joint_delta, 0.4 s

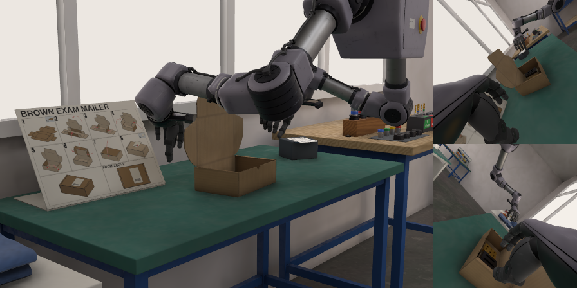R joints -3 24 121 83 -84 -69, 383 -162 961, 17 42 -89, -3 91 42, 42, tips 15 19 125, 23 75 126, 5 76 126, -13 75 122, -34 76 109. L joints -5 53 109 99 -60 -64, 437 329 967, 21 -28 -94, -35 87 -34, 58, tips 15 -10 124, 24 -83 126, 5 -83 125, -14 -83 122, -36 -83 110. Torso joints 529. Base. Camera -460 1498 1221, 54 -83 -16, -84 -55 0

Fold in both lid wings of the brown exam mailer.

R517592383777632538506t500497500i500502500m500502500r500502500l499502500 L528458434719492506501t500500500i500499500m500500500r500500500l500500500 B500500500
